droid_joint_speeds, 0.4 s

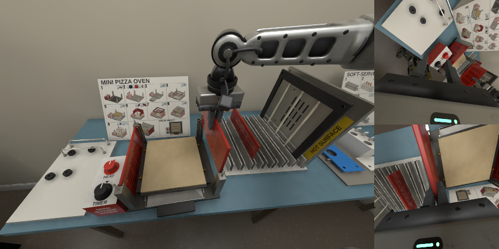R joints 113 39 -104 110 -73 85 69, 399 -134 1081, 0 0 -100, 1 100 0, 8. L joints 81 107 -64 112 -59 83 -137, 323 415 1135, 31 -40 -86, 48 -72 50, 43. Torso joints 464. Base. Head -8 42. Camera 123 -12 1344, 74 -10 -67, -14 -99 0

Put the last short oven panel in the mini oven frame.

[-0.13, 0.00, -0.07, 0.05, -0.15, -0.12, 0.05, 1.00, 0.00, 0.00, 0.00, 0.00, 0.00, 0.00, 0.00, 0.61, 0.000, 0.000, 0.000, 0.000, 0.00, 0.00]
